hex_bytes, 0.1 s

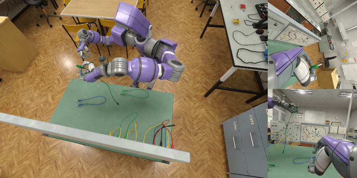R -423 787 753, 37 75 -55, -36 -42 -83, 9, tips 18 30 106, 18 65 108, 6 43 74, -10 40 66. L -288 487 407, -75 7 66, 53 -52 66, 1, tips 17 -34 107, 19 -55 109, 7 -46 62, -11 -44 55. Base. Camera 1018, -4 87 49, 100 4 0

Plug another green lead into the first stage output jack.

800800800800800800E7F800800800800800800800800800800800800800800800800800800FFF800800800800800800800800800800800800800800800
